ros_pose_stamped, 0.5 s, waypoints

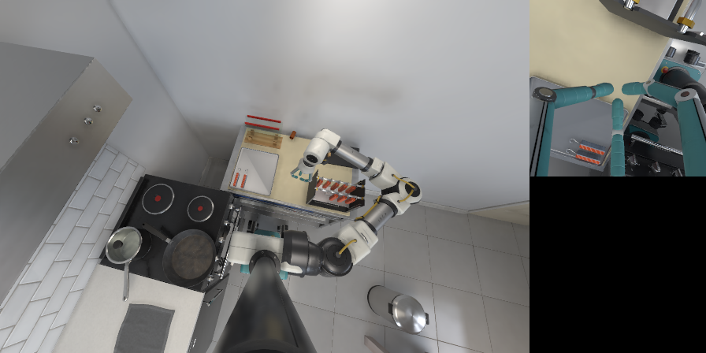R 399 -133 235, 3 4 -100, -97 22 -2, 13, tips 0 -13 199, 11 7 199, -11 6 199. Camera 32 -1 1129, 36 6 -93, 14 -99 -1
pose: {position: {x: 0.3992, y: -0.1334, z: 0.2353}, orientation: {x: -0.623, y: 0.782, z: 0.009, w: 0.023}}
gripper: {position: 0.0130}
thumb: {thumb_x: 0.0000, thumb_y: -0.0129, thumb_z: 0.1993}
index: {index_x: 0.0108, index_y: 0.0066, index_z: 0.1990}
middle: {middle_x: -0.0113, middle_y: 0.0065, middle_z: 0.1994}

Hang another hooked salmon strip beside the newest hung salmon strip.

pose: {position: {x: 0.4503, y: 0.0627, z: 0.1495}, orientation: {x: -0.392, y: 0.920, z: 0.002, w: 0.010}}
gripper: {position: 0.0133}
thumb: {thumb_x: 0.0000, thumb_y: -0.0131, thumb_z: 0.1993}
index: {index_x: 0.0111, index_y: 0.0062, index_z: 0.1994}
middle: {middle_x: -0.0115, middle_y: 0.0065, middle_z: 0.1994}
